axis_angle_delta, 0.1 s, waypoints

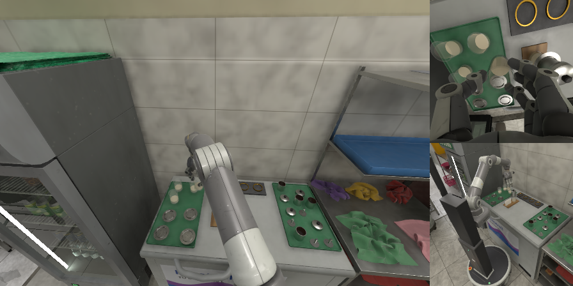R 745 94 184, -1 -2 -100, -51 -86 2, 52, tips 0 -40 175, 30 21 178, 0 35 178, -30 19 178. Base. Camera 28 139 901, 83 -17 -54, -20 -98 0

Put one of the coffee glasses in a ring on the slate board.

position: 0.6 -2.0 1.9; rotation: 0.65 -0.76 0.02 0.1; gripper: 3.7; thumb: 0.0 1.8 -0.5; index: 0.0 -1.1 -0.3; middle: 0.0 -0.9 -0.2; ring: 0.0 -1.0 -0.3
base: 0.0 0.0 -0.1
